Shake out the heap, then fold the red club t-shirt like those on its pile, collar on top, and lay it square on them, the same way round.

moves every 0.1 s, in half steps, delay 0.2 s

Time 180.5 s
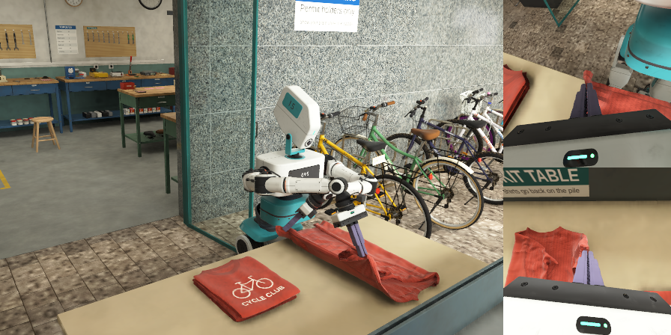C518 R607694611535587464415513448002e516648667 L542717710439577515539512591003e640674746

R554496537499504492500 L523490519497502506500
R554498537499504494500 L523494519497500505500e534498526
R554500537499504494500e532494512 L523496519497500505500e532500526
R552504537499504492500 L524498517497500505500
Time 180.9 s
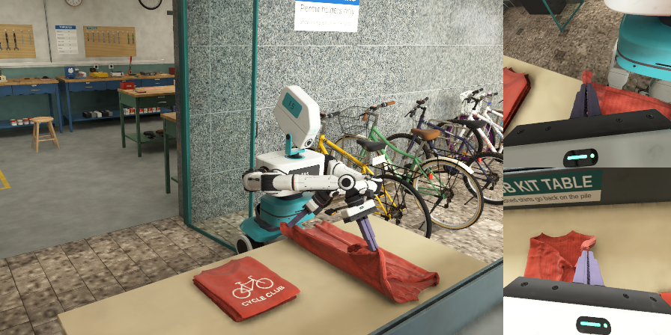C518 R619693619538585462414516451002e522646669 L547715714435575513538517591003e648676752

R552510537499502492500 L524502517497500505500
R552522537499502494500 L523506519497500506500
R550524538499502494500 L523504519495502507500
R547526536499504494500 L521506517497502505500
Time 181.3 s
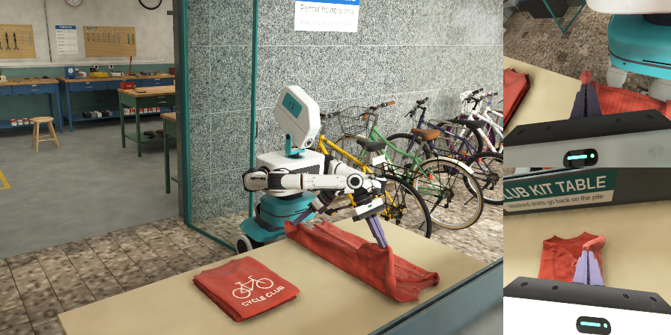C518 R630694627541582461414520453002e529646671 L552715718432573511537521590003e654677758

R545528532499504494500 L520508515497500505500
R543534531499502494500 L521510517497500505500
R541538531499502494500 L521512517497500506500
R538544529499504494500 L520516513495500507500
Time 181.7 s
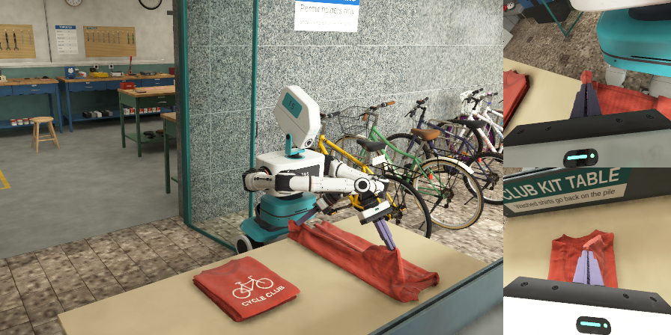C518 R641701635543580459414523455002e537648674 L557716722429570509537525590003e660681764

R536548525499504494500 L518520514495500505500
R532550524499504494500 L516522512497500505500
R529550522499504492500 L514526510497500506500
R527554519499504492500 L511530509495500507500
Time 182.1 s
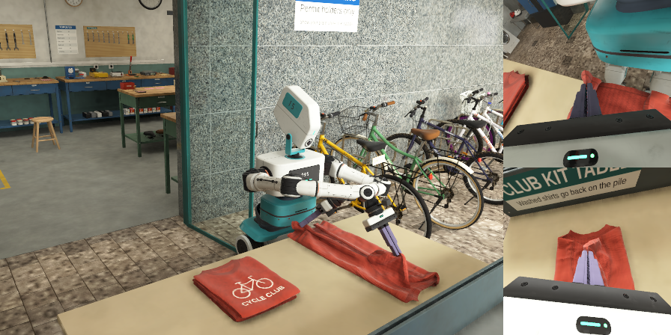C518 R649711641545578457414526457002e543653676 L561720726426567506535530589003e664685772

R523554517499504492500 L509532507493500507500
R516544512497504494500 L507528505495500505500
R509530509499502496500 L505520503497500505500
R505516503 L502510502
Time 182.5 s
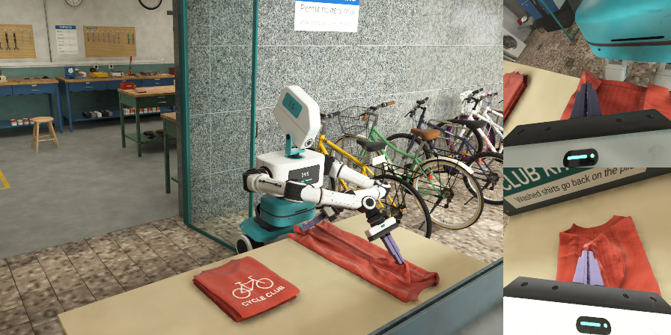C518 R654721645548576455414530459002e547659678 L564726727423564504534535587003e667691779

hold
hold
hold
hold
hold
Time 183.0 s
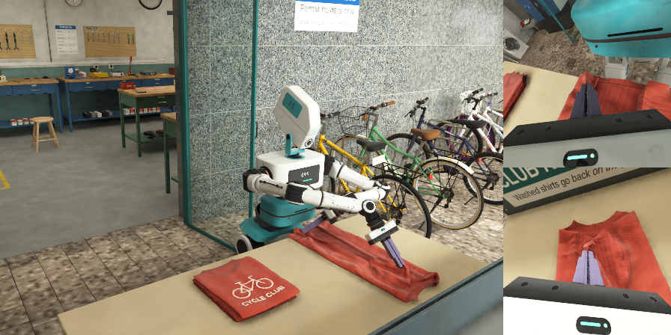C518 R655725646549575455414532460002e549661678 L564728728422563503533537587003e667693781

R494502497 L496502499
R487506494 L493504495
R483510492 L493504495
R485510494 L495504495
R492506497e498492498 L495504497
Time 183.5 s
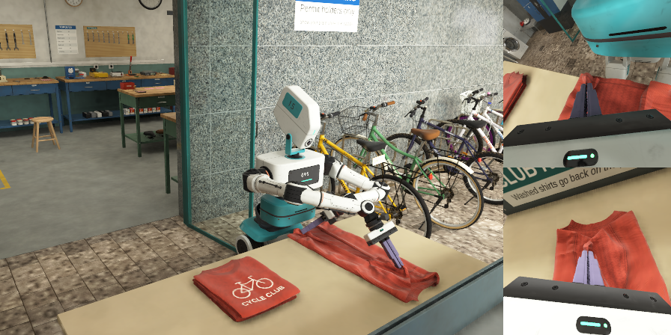C518 R654726645549574455414532460002e547661677 L563729727422563503533537587003e666694780

Re500490502
hold
hold
R500500500500500500524 L500500500500500500523
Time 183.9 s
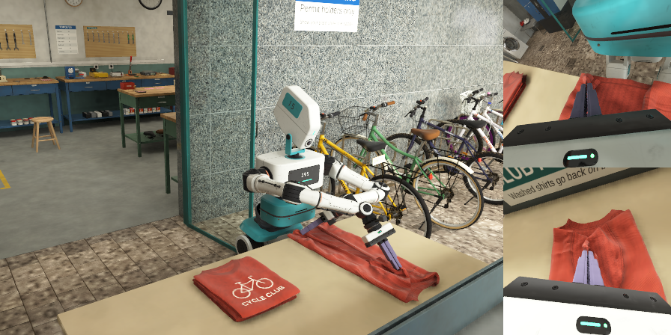C518 R652727645549575455414532460002e546660676 L563729727422563503533537587003e666694779

hold
hold
hold
hold
hold
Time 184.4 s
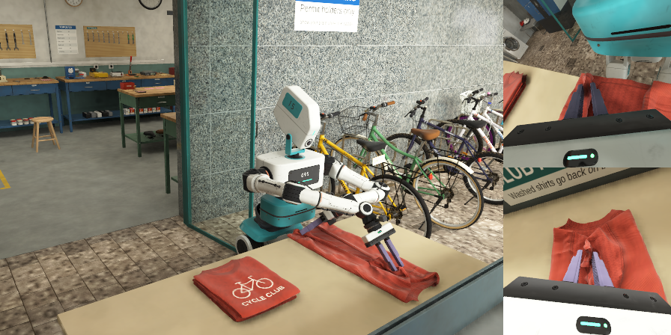C518 R652727645549575455414532460026e546660676 L563729727422563503533537587026e666694779

R501490504 L510490499
R501480510 L520480499
R498468514 L526472500
R494462515 L530464500
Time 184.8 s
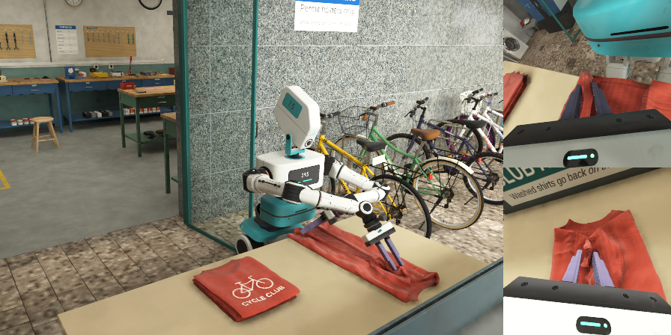C518 R652726645549574455414532460026e546660677 L564728726422563503533537587026e666694780

R490456514 L530458498
R485456512 L526456498e511472507
R481454507 L522456499
R478454503 L518456500
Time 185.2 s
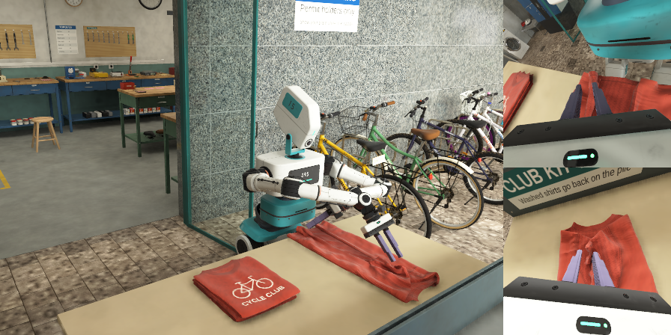C518 R651718648549574455414532460026e544655676 L570721726422563503533537587026e669690782

R482462502 L514464498
R486474500 L508474499
R492490501 L504488499
hold
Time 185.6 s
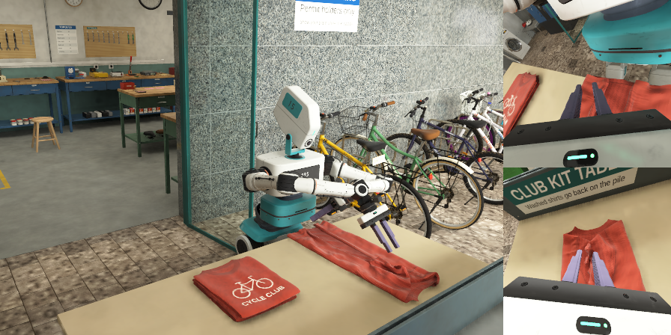C518 R647708649549574454414532460026e539649675 L574712726422563503533537587026e670685783

R500500498
hold
R500500498498500500488 L500498500
R495500495496498503500 L508494503504494497500
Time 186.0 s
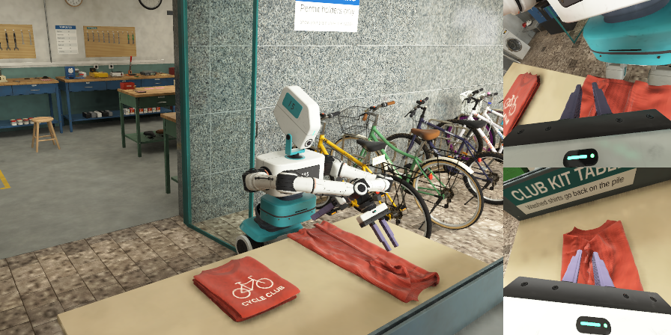C518 R646707649549575455414532460026e538649675 L574710726422563503533537587026e670684783

R492502489495494505500 L519490505507486493500
R488506484493490507500 L529484508509478491500
R485510482489486510500 L538480511513472488500
R487512482487484512500 L542480510515470488500
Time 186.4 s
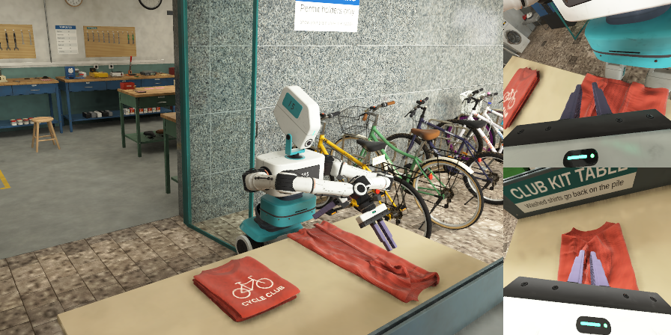C518 R644707647548574454415528456014e538648674 L577708727424565500528532590026e671682785

R487514482489486512500 L542482508515470488500
R490518483489486512500 L542482508512472486500
R492520487489486510500 L544482510512472486500
R495522491491490507500 L544484508515472488500
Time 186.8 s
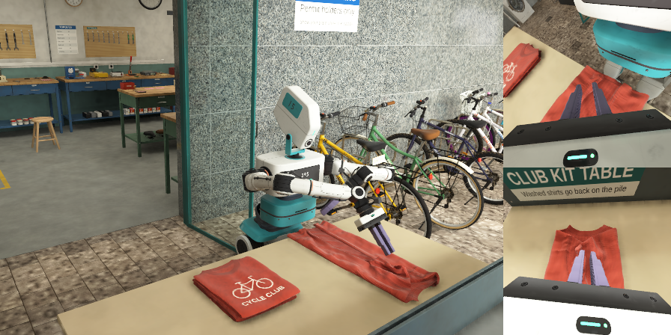C518 R642710644547574453418518446014e535649673 L585704729431571491511522597026e675675793

R495526495495494505500 L544484508515472488500e504464526
R495536497498496502500 L545486508514470486500e504464528
R497542494 L545486508514470486500e501468522
R501540496 L545488506515472488500e501472520
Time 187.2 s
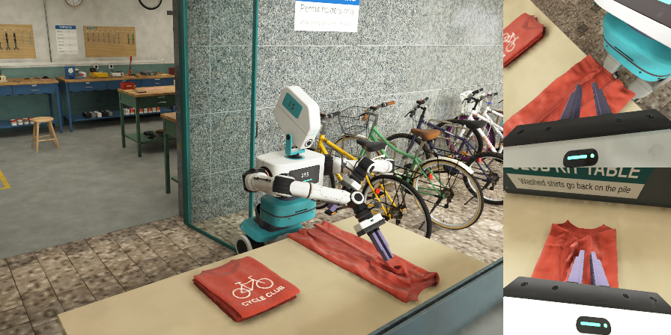C518 R640716641547574452422509438014e535651672 L596700731442580484488511599026e677667800

R504538501 L545488506513472488500
R514530510 L547490506512472486500
R523526519 L547492506514470486500
R529516520 L547494506513468490500
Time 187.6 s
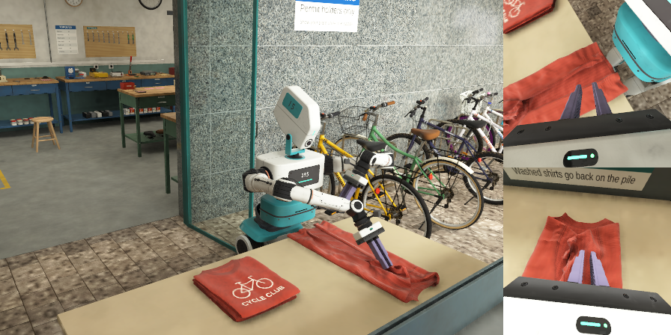C518 R641724641547574452422510438014e536655672 L606697732454587481467503594026e677661805

R529506522 L545494506509468493500
R530500526 L545492504505468495500
R532500526e531498520 L547492502506466497500
R532502526 L548494499506466497500
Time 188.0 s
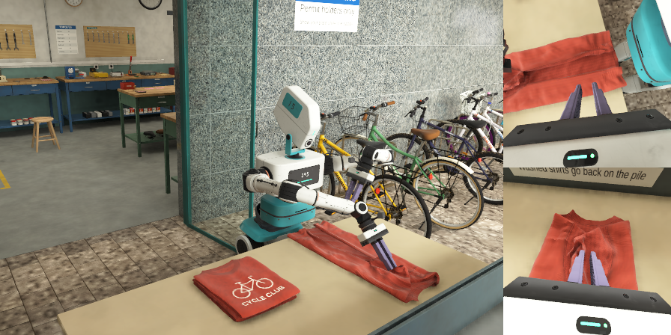C518 R647727646547574452422510438014e542658674 L617696734465591479445499584026e676657809

R532502528 L548496499505466495500
R534502530 L546494500507466495500
R537500531 L548494499508466497500
R537502533 L550496499506468497500
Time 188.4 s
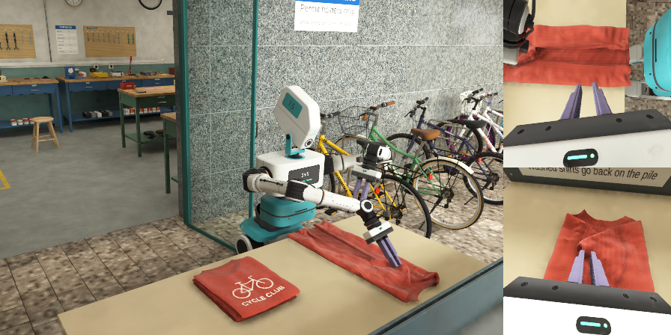C518 R654728652547574452422509438014e549659679 L627694734474593475425497566026e676656814

R535502532 L550496499505468495500
R526500525 L550494497505466495500
R518498516 L552496495505466495500
R511494509 L552496495506466497500e496486503
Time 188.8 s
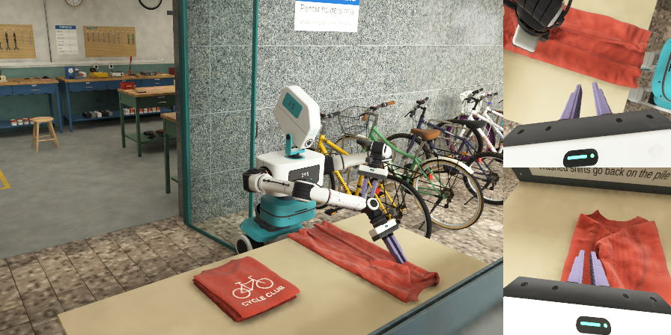C518 R662728659547574452422509438014e557661685 L638693734483595474411496545026e676655817

R507488505 L552496495506466497500
R502476502 L550498495505466495500
R502464500 L552498495507466495500
R500454500 L554498495507466495500
